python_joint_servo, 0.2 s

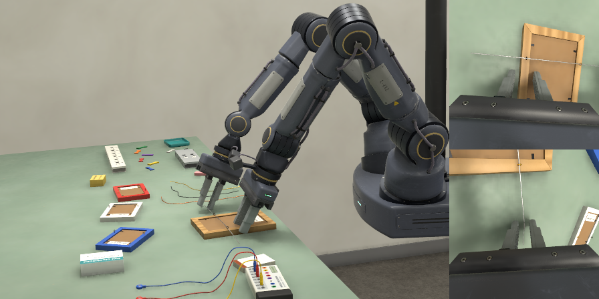R joints -44 60 -31 90 28 18 72, 575 34 23, 41 20 -89, 85 28 46, 19. L joints 17 31 14 121 86 -19 98, 480 223 24, 45 -5 -89, 30 -93 21, 32. Torso joints 468. Camera 447 1918 582, 4 -98 -22, -100 -3 -5
right.servo_j([-0.767, 1.053, -0.548, 1.563, 0.496, 0.308, 1.262])
right.gripper.move(0.019)
left.servo_j([0.295, 0.548, 0.245, 2.113, 1.505, -0.332, 1.711])
left.gripper.move(0.032)
torso.move(0.468)

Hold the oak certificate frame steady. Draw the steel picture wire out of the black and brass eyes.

right.servo_j([-0.769, 1.054, -0.550, 1.561, 0.496, 0.310, 1.264])
right.gripper.move(0.000)
left.servo_j([0.296, 0.547, 0.245, 2.112, 1.513, -0.330, 1.703])
left.gripper.move(0.011)
